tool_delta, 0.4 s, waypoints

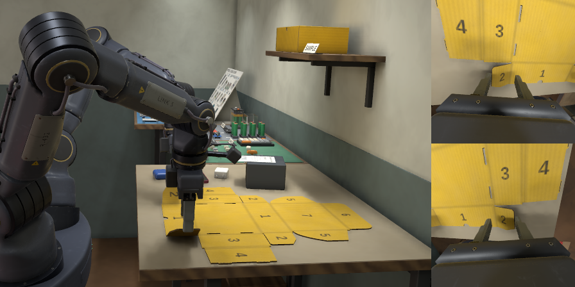R -47 353 1013, -3 98 19, 13 20 -97, 51. L -86 353 1290, 3 98 -20, 14 -20 -97, 52. Base. Camera 404, 1 19 98, 100 -3 0

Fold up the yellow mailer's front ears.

R500459478528500500499 L500541478471500500499 B500500500
